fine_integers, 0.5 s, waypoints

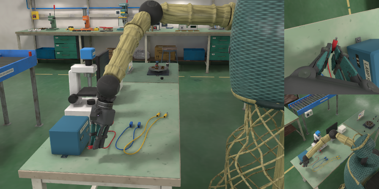R 688 381 65, 20 17 -97, 90 -42 11, 11. Base. Camera 264 1351 598, 23 -92 -31, -97 -24 -1
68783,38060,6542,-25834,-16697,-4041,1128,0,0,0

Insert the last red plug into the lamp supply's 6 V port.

68817,34281,6507,-30198,-5461,-1473,25,7,0,0
